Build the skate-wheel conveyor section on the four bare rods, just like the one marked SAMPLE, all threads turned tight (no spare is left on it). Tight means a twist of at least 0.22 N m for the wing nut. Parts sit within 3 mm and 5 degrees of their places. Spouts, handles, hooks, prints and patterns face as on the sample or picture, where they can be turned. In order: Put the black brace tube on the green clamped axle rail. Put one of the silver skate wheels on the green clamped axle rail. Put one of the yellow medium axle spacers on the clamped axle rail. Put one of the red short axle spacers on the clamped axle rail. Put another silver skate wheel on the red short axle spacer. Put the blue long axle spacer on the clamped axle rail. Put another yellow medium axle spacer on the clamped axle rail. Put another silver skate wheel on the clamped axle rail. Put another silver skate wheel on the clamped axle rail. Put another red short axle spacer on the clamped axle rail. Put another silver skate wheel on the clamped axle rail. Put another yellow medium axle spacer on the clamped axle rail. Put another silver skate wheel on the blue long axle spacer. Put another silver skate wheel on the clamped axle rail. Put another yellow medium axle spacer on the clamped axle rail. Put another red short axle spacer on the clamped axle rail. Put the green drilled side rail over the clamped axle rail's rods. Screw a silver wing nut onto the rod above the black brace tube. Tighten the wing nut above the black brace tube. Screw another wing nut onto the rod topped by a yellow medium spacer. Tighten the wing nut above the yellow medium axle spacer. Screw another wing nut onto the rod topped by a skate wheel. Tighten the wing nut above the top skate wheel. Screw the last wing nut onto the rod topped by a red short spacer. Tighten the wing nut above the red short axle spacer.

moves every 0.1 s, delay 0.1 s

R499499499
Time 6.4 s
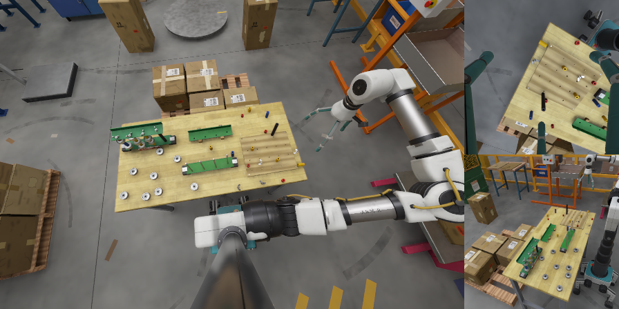C569 R601672347500600500401500487175t500404700i583548700m417548700e629611263

R499498499t500506500i495497500m505497500
R499496499t500512500i490494500m510494500
Rt500512500i490494500m510494500
Rt500511500i491495500m509495500
Rt500511500i490495500m510495500
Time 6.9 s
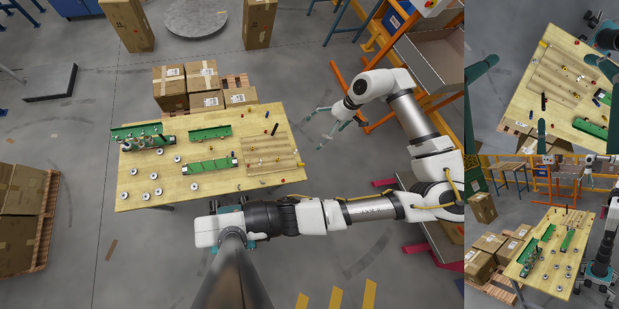C569 R601672347500600500401500487157t500415700i573542700m427542700e629611263

Rt500511500i491495500m509495500
Rt500511500i491495500m509495500
Rt500511500i491494500m509494500
Rt500511500i491494500m509494500
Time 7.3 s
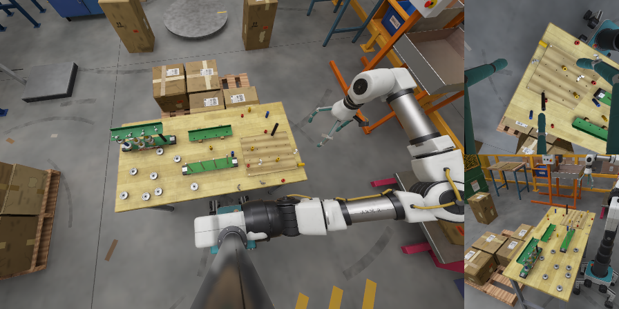C569 R601672347500600500401500487130t500430700i562536700m438536700e629611263

Rt500511500i490494500m510494500
R498498498t500511500i490495500m510495500
R497497498t500511500i490495500m510495500
Rt500512500i490494500m510494500
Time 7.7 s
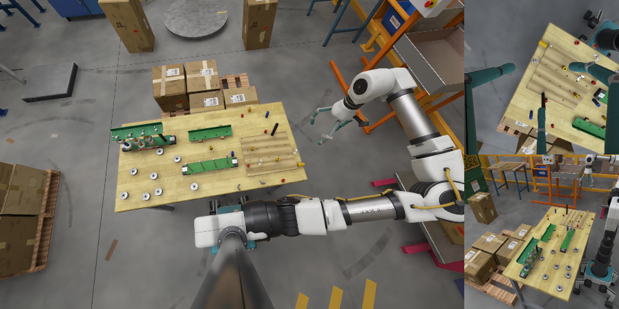C569 R601672347500600500401500487101t500444700i550529700m450529700e629611263

R498497498t500512500i490494500m510494500
Rt500512500i490494500m510494500
Rt500512500i490494500m510494500
Rt500512500i489494500m511494500
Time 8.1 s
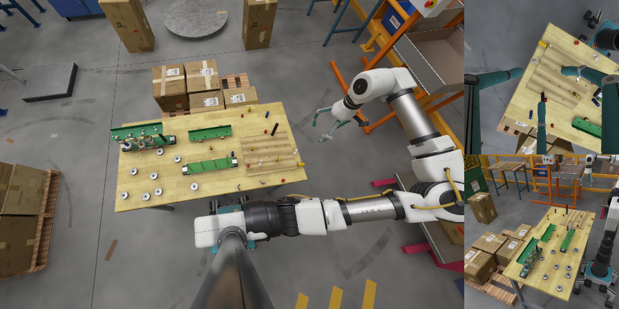C569 R601671347500600500401500487071t500460700i537521700m463521700e629611263

Rt500512500i489494500m511494500
Rt500506500i490494500m510494500
Rt500504500i495497500m505497500
Rt500504499i496498499m504498499
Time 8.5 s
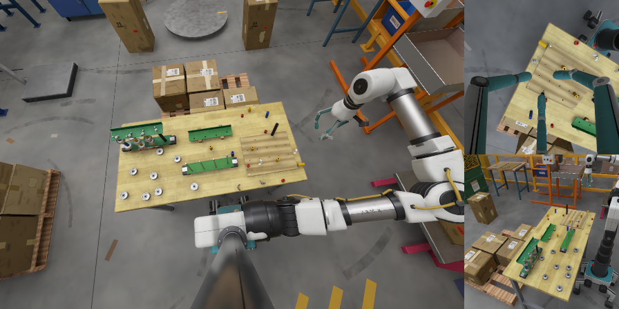C569 R601671347500600500401500487041t500474700i524514700m476514700e629611263

Rt500501500i499499500m501499500 B497506507
B493517518
B487531531
B482543542
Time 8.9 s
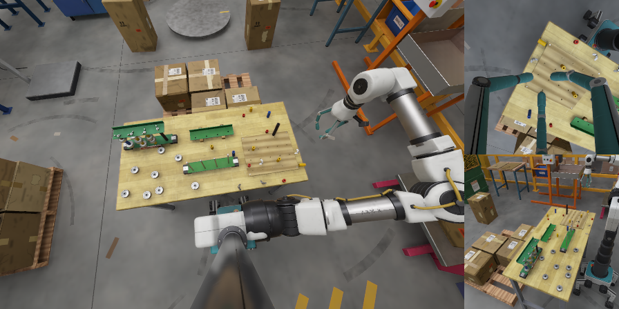C569 R599672346499600499401499487035t500476700i521512700m479512700e626611263

B478552552
B475558558
B473560562
B473559562
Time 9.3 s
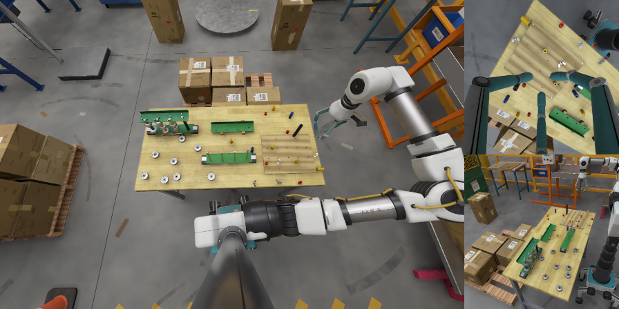C569 R597671346500600499401500487036t500476700i521512700m479512700e625609263

B474555560
B477550554
B480542545
B486533534
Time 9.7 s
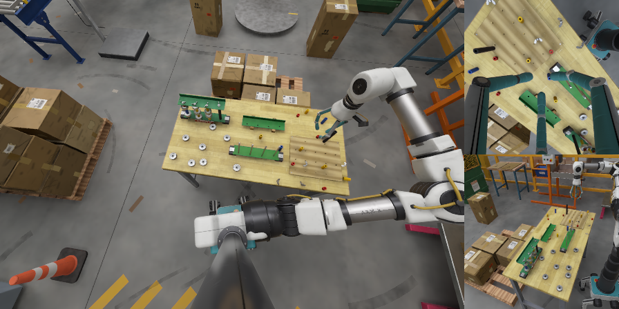C569 R601671346500600499401500487036t500476700i521512700m479512700e631611263

B491521522
hold
hold
hold
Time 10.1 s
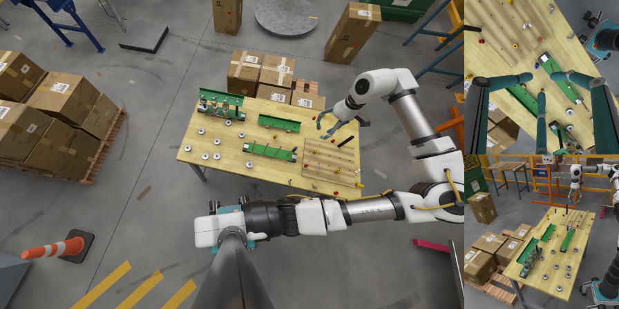C569 R604671347500600500401500487036t500476700i521512700m479512700e634612264

hold
hold
hold
hold
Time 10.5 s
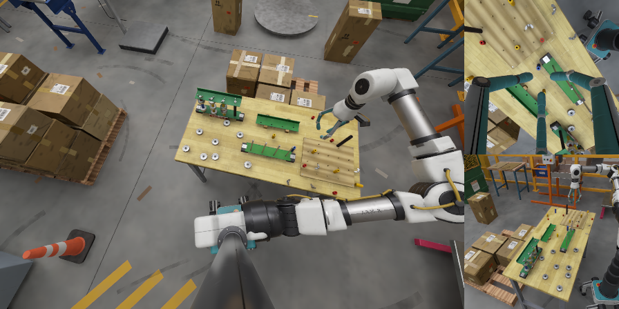C569 R601672347499600500401499487036t500476700i521512700m479512700e629611263

hold
hold
hold
R499499499
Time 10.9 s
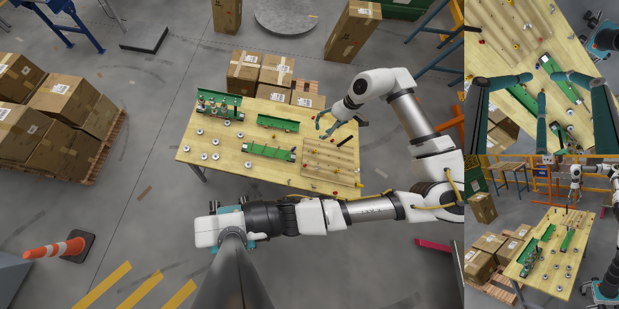C569 R601671347500600500401500487036t500476700i521512700m479512700e629611263

R499499499
R500499499
R504499499500502501500
R508499499501503502500
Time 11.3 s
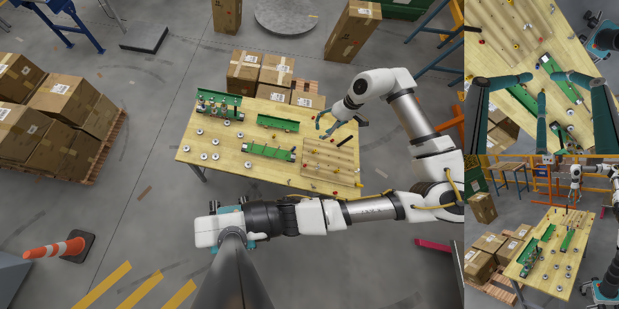C569 R601671347500600500401500487036t500476700i521512700m479512700e629611263

R512500500501505503500
R516502500501506504500
R520503501501507505500
R523505501501509506500
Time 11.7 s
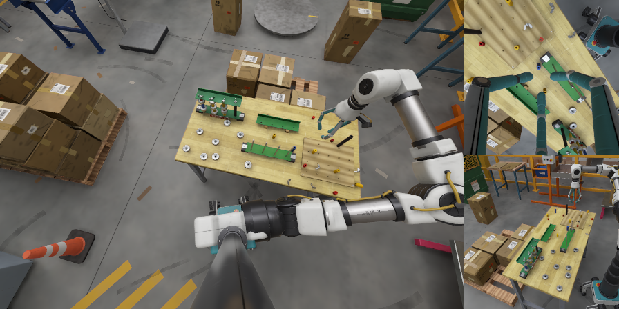C569 R604671347497600500400497491036t500476700i521512700m479512700e631613262

R526507501501510507500e510525494
R528509501500511508500e511529495
R530512502500511509500e511531497
R530515503500511510500e510532498
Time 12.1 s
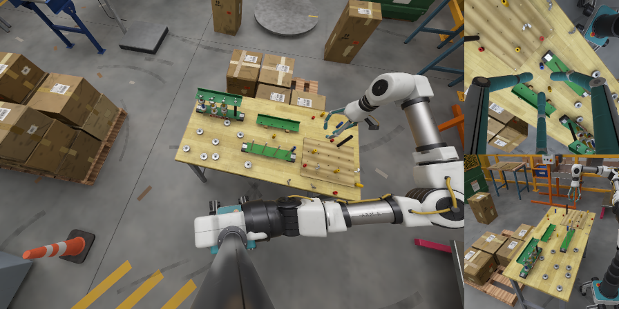C569 R610673348491600502400491500036t500476700i521512700m479512700e633620260

R530519503500511510500e510535500
R529522504499511511500e509536503
R527525506498511511500e508538507
R525527508498511511500e506535510
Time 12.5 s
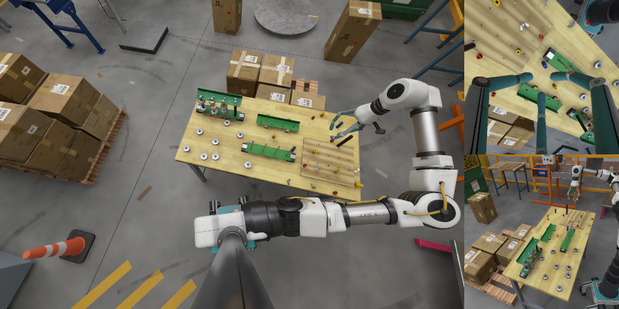C569 R620679349478598504403478513036t500476700i521512700m479512700e636630259

R522529510497510511500e505537516
R519530512497509511500e503535519
R515530515496508510500e501532523
R511529518495507509500e500530528
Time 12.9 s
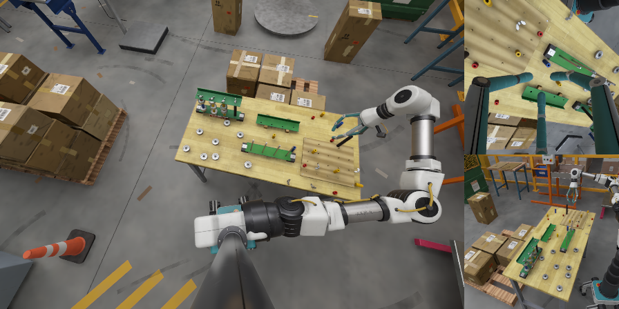C569 R627687352468595504408468524036t500476700i521512700m479512700e638641263

R507527520495507508500e498526532
R505524522495506507500e495523535
R503521523495505506500e493520537
R501516524495504504500
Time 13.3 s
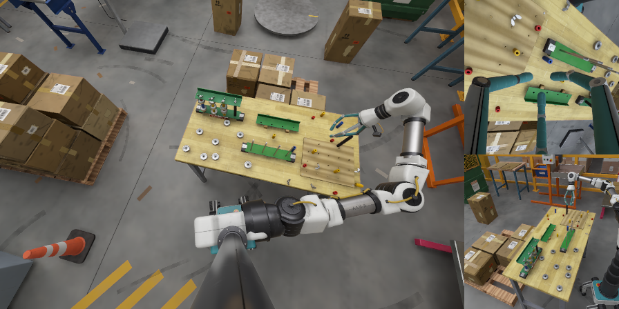C569 R630697358457590502415459534036t500476700i521512700m479512700e637649271

R500511525495503503500e490514541
R501505525496503501500
R504499524497502499500e488500538
R508494521498500496500
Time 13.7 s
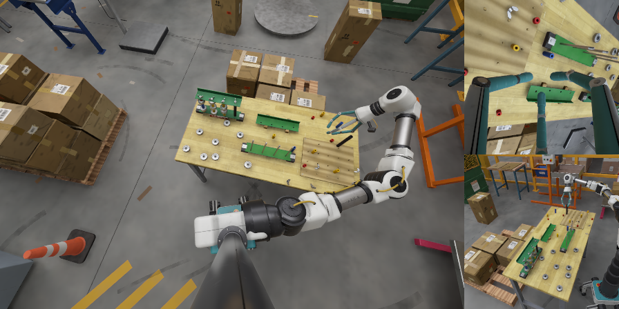C569 R630702366453588499419457539036t500476700i521512700m479512700e634655283

R514490518501497493500
R521487514503494490500
R527486509505491488500
R534486504506488486500
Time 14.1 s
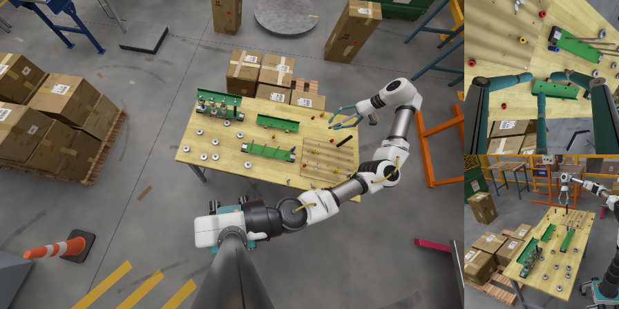C569 R635701372458591498416461538036t500476700i521512700m479512700e631653292

R539486500507485484500
R542486496507483484500
R543486493507482484500
R543486490505482484500
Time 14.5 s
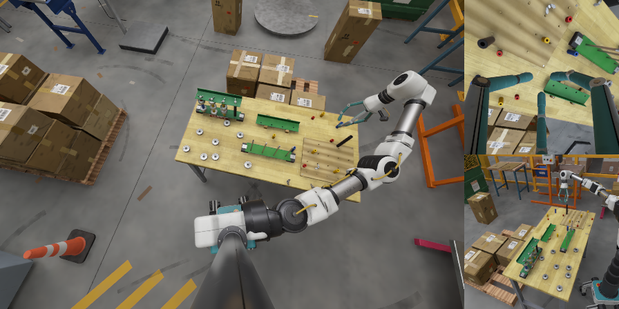C569 R648698374472596499406473523036t500476700i521512700m479512700e629650295

R541487488504482485500e499482498
R538488488503484486500e500467494
R534489488502485488500e499469492
R532489487502487489500
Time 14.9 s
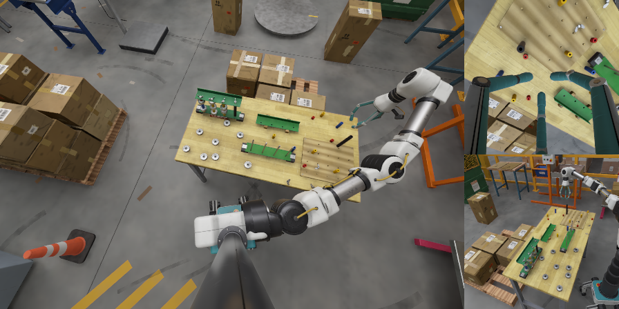C569 R661694372487599500401487503036t500476700i521512700m479512700e630645294

R531489486501489490500
R525491487500491492500
R515494491500494495500
R507496495500496497500
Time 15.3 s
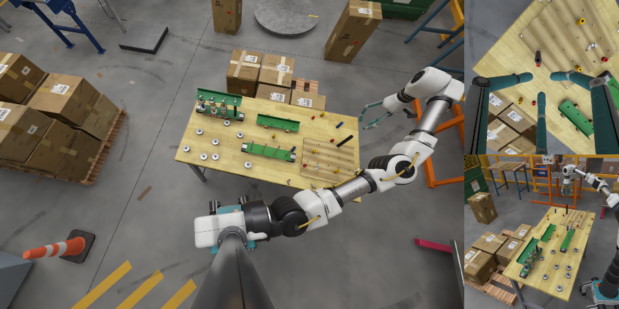C569 R672691368497600500400497491036t500476700i521512700m479512700e630638291

R502497497500498498500
hold
hold
hold
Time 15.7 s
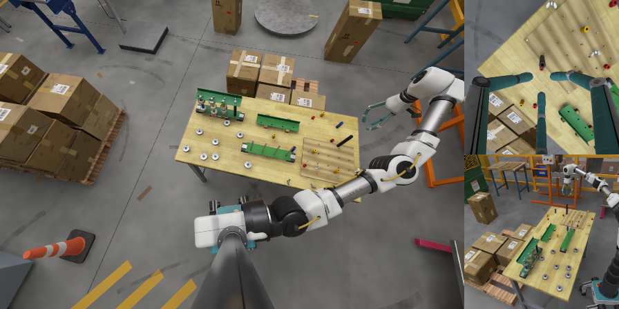C569 R674690368500600500401500487036t500476700i521512700m479512700e630638291

R497506497t500501500i499500500m501500500
R497515497
R498531496
R498544497
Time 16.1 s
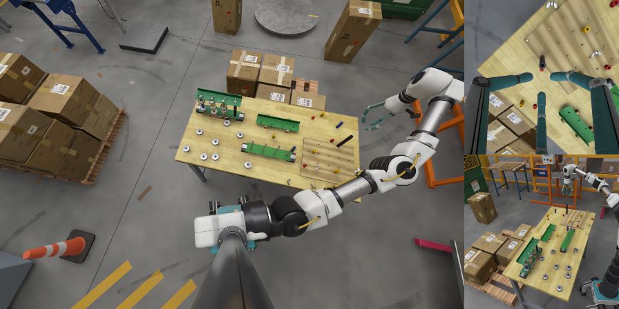C569 R674692368500600500401500487034t500477700i520512700m480512700e631639290

R498553496
R497555497
R497547496
R497536497
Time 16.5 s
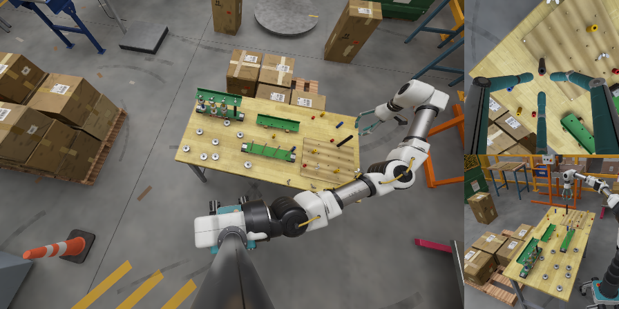C569 R674707367500600499401500487034t500477700i520512700m480512700e632644287

R497521497
R498510497
hold
hold
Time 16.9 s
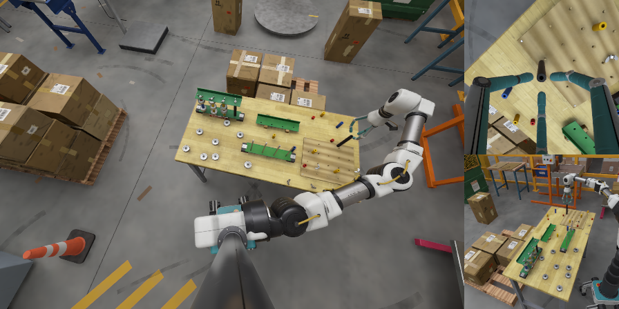C569 R674717367500600500401500487034t500477700i520512700m480512700e633647286

hold
R498505499
R498514499
R498528499
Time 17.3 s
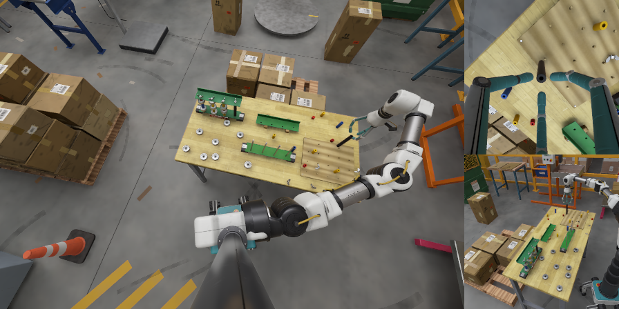C569 R674718367500600500401500487034t500477700i520512700m480512700e633648286

R498540498
R498548498
R498552498
R498552498e497511512
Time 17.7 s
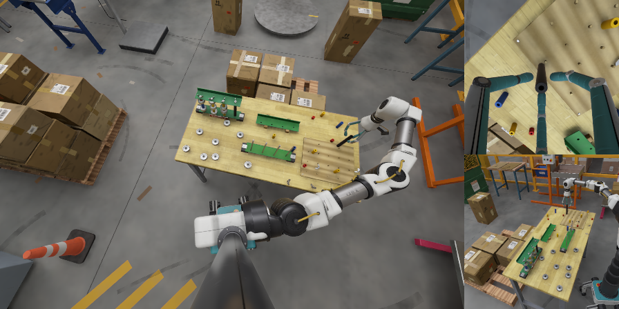C569 R674730367500600500401500487034t500477700i520512700m480512700e633650286

R498549498e495510512
R499540497e495510512
R499530497e496508512
R498518497
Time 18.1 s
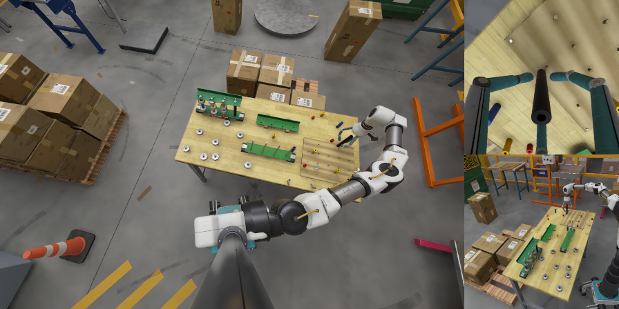C569 R674744367500600499401500487034t500477700i520512700m480512700e632653288

R498508498
hold
hold
hold
hold
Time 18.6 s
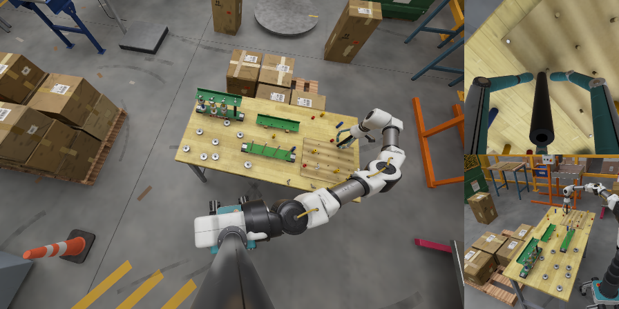C569 R674749367500600500401500487034t500477700i520512700m480512700e632654289

hold
R497497497
R496497497
hold
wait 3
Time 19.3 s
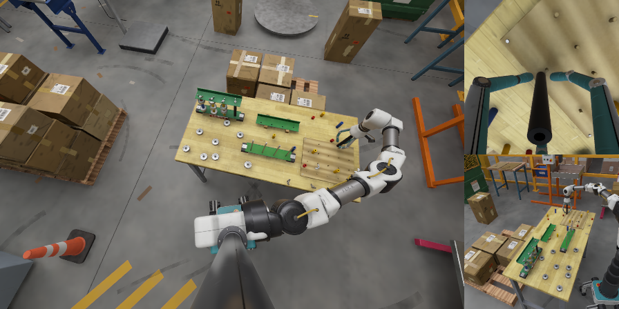C569 R673749367500600500401500487034t500477700i520512700m480512700e632654289

Rt500506500i495497500m505497500
hold
Rt500506500i495497500m505497500
Rt500506500i495497500m505497500
Rt500506500i495497500m505497500
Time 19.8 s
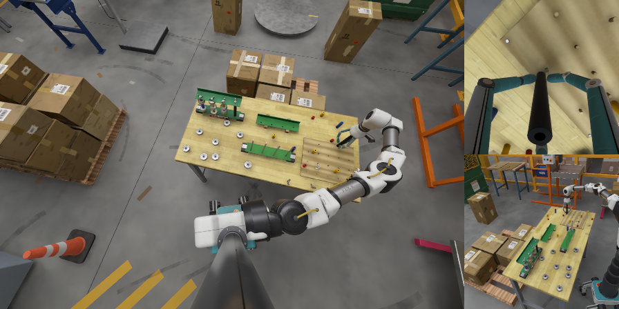C569 R673749367500600500401500487021t500483700i515509700m485509700e632654289

Rt500506500i495497500m505497500
Rt500504498i496497498m504497498
Rt500508496i489493495m511494495
Rt500513494i483490492m517490492
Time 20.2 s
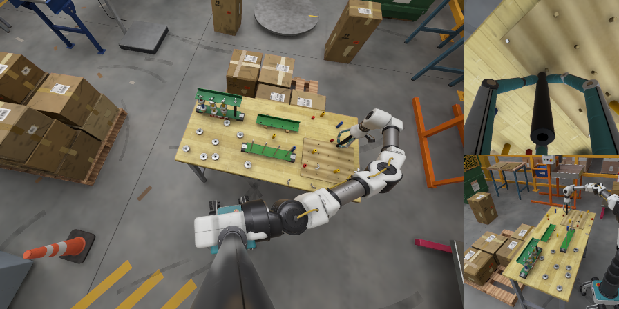C569 R673749367500600500401500487016t500487700i513508700m488507700e632654289

Rt500514495i482489492m518490492
R498494497m517490493
R498489497i482489492
R494482497
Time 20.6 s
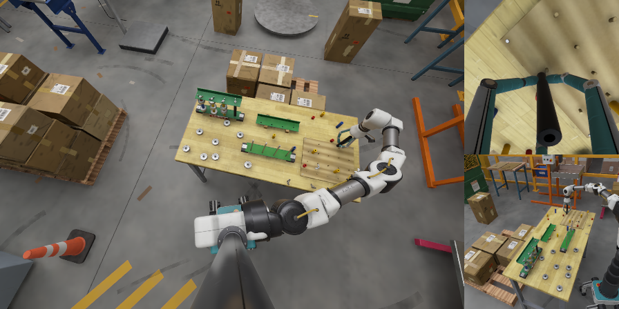C569 R673749367500600500401500487014t500488699i512507700m489506699e632654289

R487474495m517491493
R473469492
R456466489
R443466486
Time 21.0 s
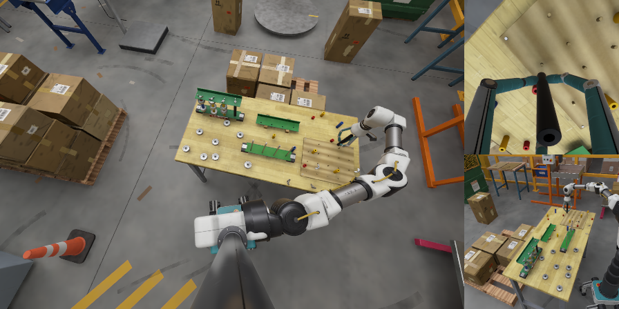C569 R669742366500600500401500487014t500488699i512507700m489506699e634653285

R434466484
R432466484
R431466483
R431466483
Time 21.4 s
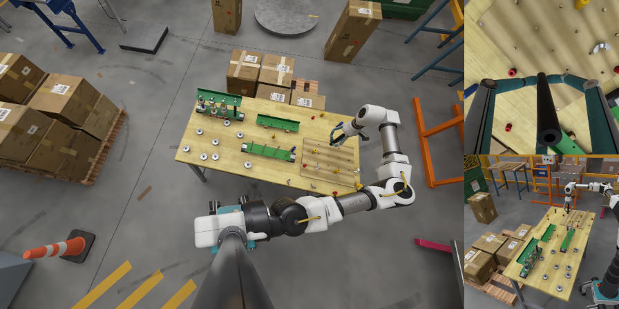C569 R650732362501600500401501487014t500488699i512507700m489507699e637654273

R431466483
R431466483
R431466484
R431466484t500512496m517492493
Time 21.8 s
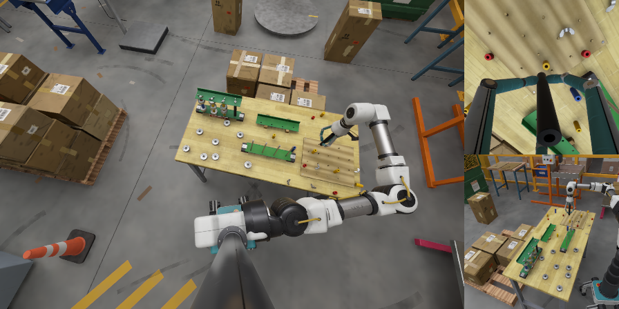C569 R628722357501600500401501487014t500488699i512507700m489507699e638654268

R430466484
R430466484
R430467483500500501500
R433469484
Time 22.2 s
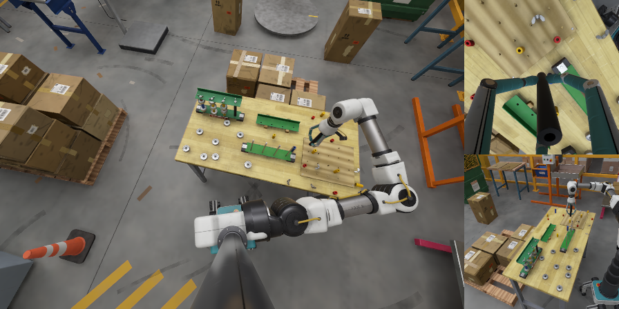C569 R607712353501600500401501487014t500488699i513507700m489507699e638653270

R436472484
R444478486
R455486489
R469493492
